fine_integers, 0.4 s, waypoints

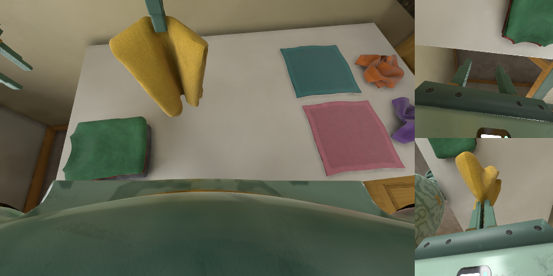R 419 77 1123, -1 0 -100, 99 12 -1, 4. L 437 477 982, -1 2 -100, -100 0 1, 52. Base. Head 0 69. Camera 147 -2 1290, 36 0 -93, 0 -100 0
41902,7710,112302,-20819,-23465,87,446,43692,47659,98237,-22151,22160,291,5154,0,0,0,14,12001

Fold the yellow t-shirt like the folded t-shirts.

41762,7975,112387,-20857,-23471,99,0,43571,47936,98190,-22156,22161,242,5154,-3509,4215,426,14,11999
